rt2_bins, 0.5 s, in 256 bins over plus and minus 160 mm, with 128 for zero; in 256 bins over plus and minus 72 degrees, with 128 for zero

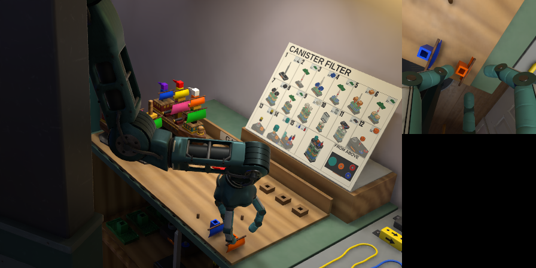R 236 -300 876, 8 -12 -99, -49 -87 7, 55, tips 0 -36 152, 31 18 152, -31 18 152. Base. Camera -795 -590 1705, 82 32 -48, 39 -92 6

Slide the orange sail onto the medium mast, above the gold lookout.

0 128 128 97 128 128 128 161 128 128 128 128 128 128 128 128 128 128 128 128
